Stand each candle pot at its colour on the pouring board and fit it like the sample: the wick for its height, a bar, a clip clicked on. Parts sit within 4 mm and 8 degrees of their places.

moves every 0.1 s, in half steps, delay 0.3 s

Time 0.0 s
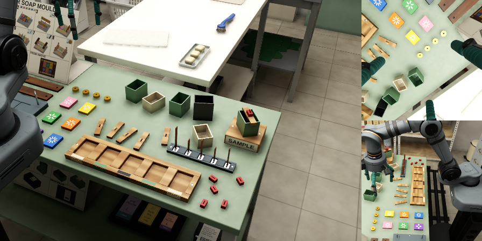C539 R419629533500600500409500542128e403541478

hold
R500504500
R500516500e500518500
R500534500e500536500
R500546500e500544500
R500552500e499544502
R500550500e499544502
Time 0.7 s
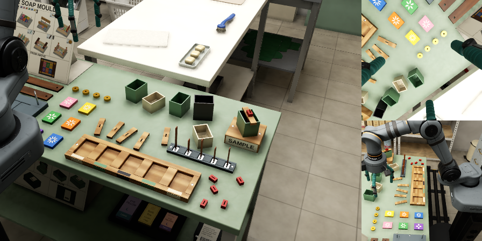C539 R419632533500600500409500542128e403542479

R500544500e500542500
R500540500e500540500
R500538500e500538500
R500536500e501538498
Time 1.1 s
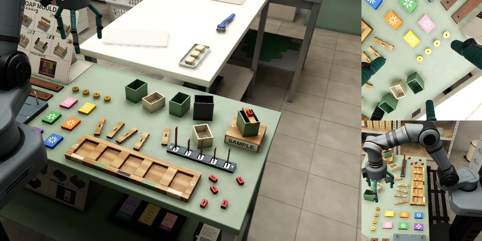C539 R419644533500600500409500542128e403554479

R500524500e501536496
hold
R500500500
hold
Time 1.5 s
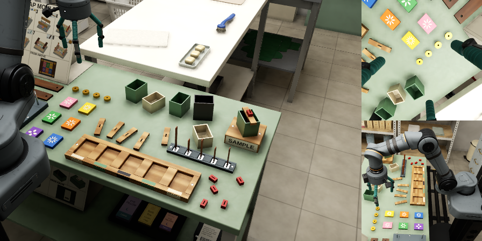C539 R419651533500600500409500542128e404563478

hold
hold
B500498500
B500488500
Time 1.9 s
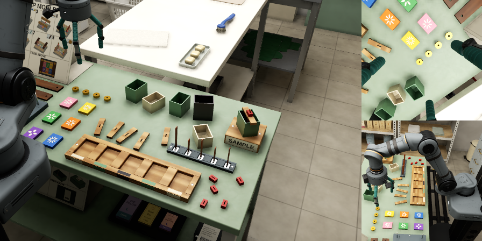C539 R419651533500600500409500542128e404563478

B501473500
B501459500
B500451500
B501450500
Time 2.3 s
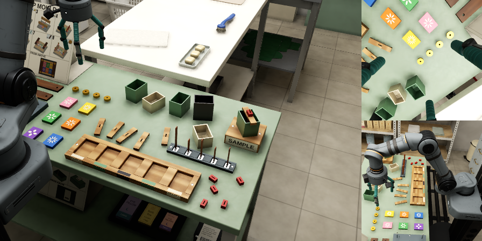C539 R423651532501600499409501542128e409563476

B501456500
B501469500
B501486500
hold
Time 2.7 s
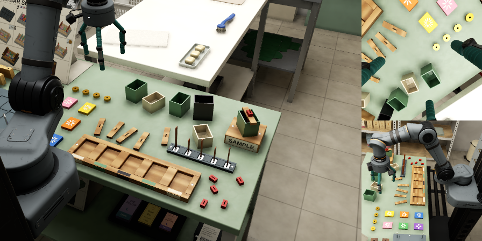C539 R444651523500600500409500542128e428563468

hold
hold
hold
hold
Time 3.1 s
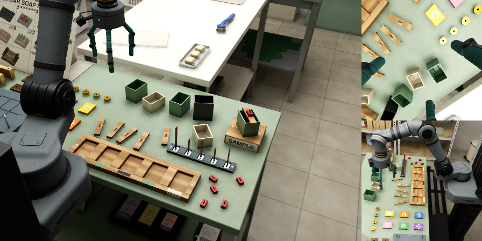C539 R446651522500600500409500542128e431563467

hold
hold
R518502514500504500460
R542504533500510500460
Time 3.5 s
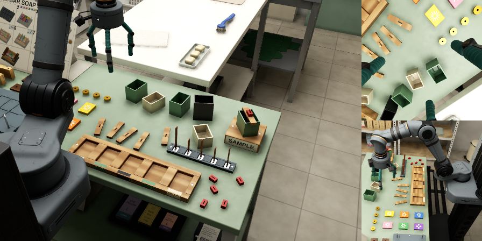C539 R447651522500600500409500542128e431563467

R562518549500514500460
R571534559500516500460
R568554556502516501460
R558574548502514501460
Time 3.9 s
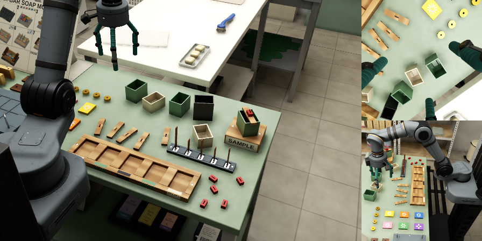C539 R453652526500600500411501546118e434566470

R541588534503510499460
R526594523503506499460
R513582513504502499460
R504560506504502499460
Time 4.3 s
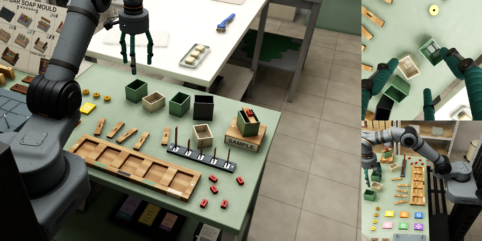C539 R468668538500600499418501557078e447582485

R500530500503500499467
hold
hold
hold
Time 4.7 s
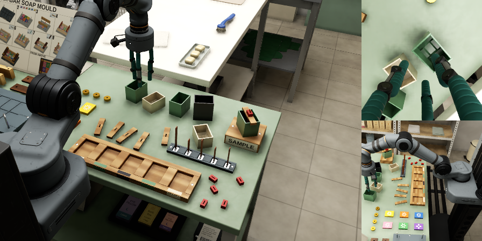C539 R470681540500600499419500558046e449587488

R497522501
R497546503
R499554504
R499546502
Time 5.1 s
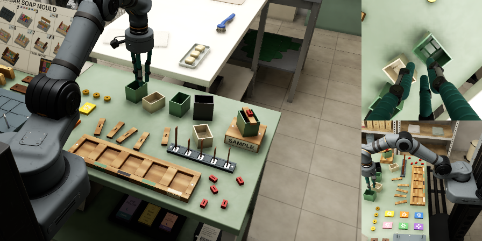C539 R470682540500600500418500558027e448587488

R500526500
R500508500
hold
R500500500500500500473
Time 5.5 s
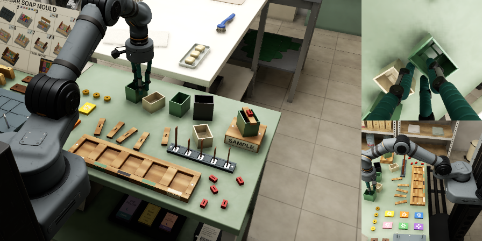C539 R469693540500600500418500557027e449593491

hold
hold
hold
hold
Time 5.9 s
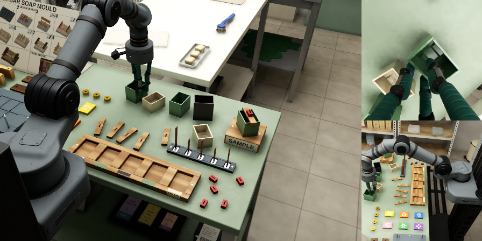C539 R469693540500600500418500558019e449593491

hold
hold
hold
R500494500
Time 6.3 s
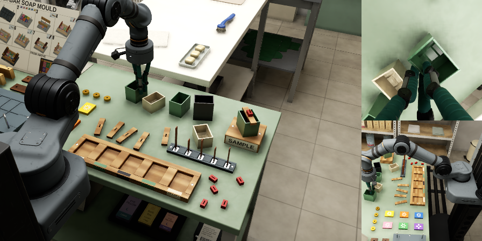C539 R469693540500600500418500558009e449593491

R501474498
R499452491
R493436464500498500500
R487432435500496500500
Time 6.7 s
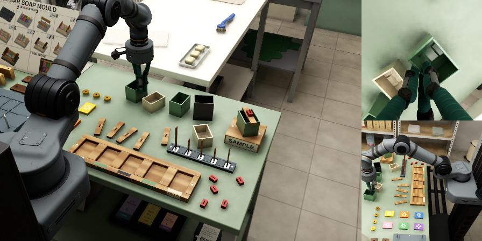C539 R469691540501600500418500557009e449591491

R485448411500494500500
R485472396497494501500
R483490391496494501500
R483498391496492501500
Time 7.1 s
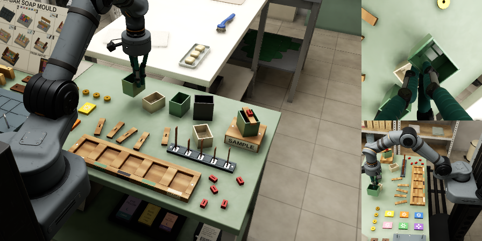C539 R467678528501600502416500555008e445576479

R481500391497492501500
R483500391497494501500
R483502389496494501500e479472443
R483504391496492501500e478476445
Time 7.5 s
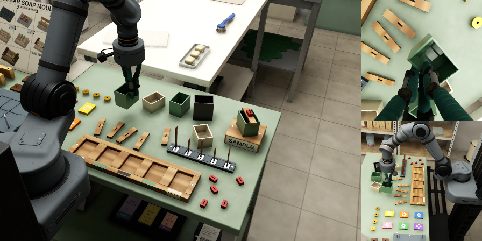C539 R463677504501600502414500550008e441564464

R482506393497492501500e482478444
R484508394497494501500e479484449
R486510407496494501500e479492462
R488510427e476498477
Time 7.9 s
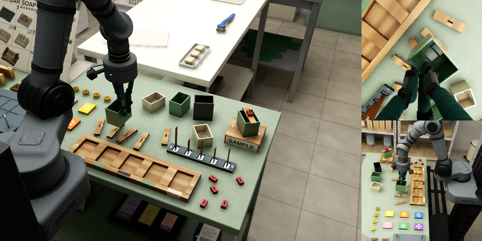C539 R459678480501600501411500545008e436557450

R489512437496496499500e472504483
R488518439498496499500e480508485
R492526441498496499500e491516489
R495524458e502514494
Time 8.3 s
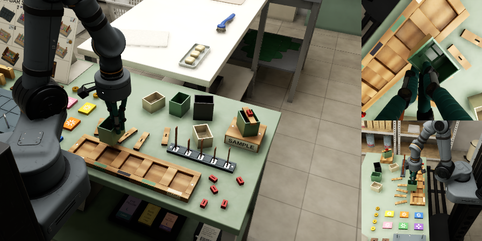C539 R457680464500600501410500543008e432556444

R499516483e504508499
R501508498e503506503
Re501504503
R500500500
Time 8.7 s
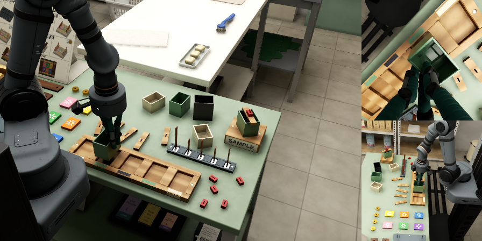C539 R455685454501600501409500541008e430558441

hold
R500500500500498500500
R500504500
R499510497501500503500
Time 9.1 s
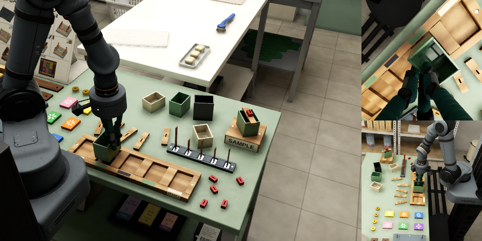C539 R455685454501600500409501541008e431559442

R499516497501500503500e511514504
R498518499e505514504
R498516499e509512505
R500516500e510512507
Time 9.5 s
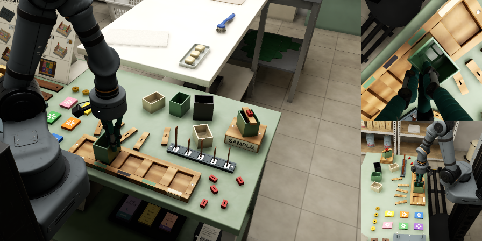C539 R455687454500600500408500540008e432560442

R500512500e509510505
Re504502501
hold
hold
